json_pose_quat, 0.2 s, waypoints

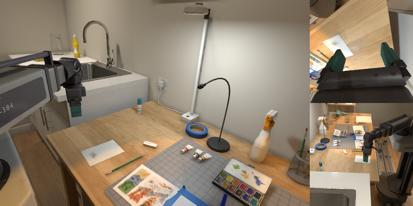R 389 333 153, -1 1 -100, 29 96 0, 94. Camera 136 -388 502, 66 64 -40, 71 -70 5
{"arm": {"position": [0.389, 0.333, 0.153], "rotation": [0.005, -0.147, -0.989, -0.003], "gripper": 0.094}}

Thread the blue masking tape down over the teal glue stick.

{"arm": {"position": [0.483, 0.259, 0.153], "rotation": [0.000, -0.304, -0.953, 0.001]}}
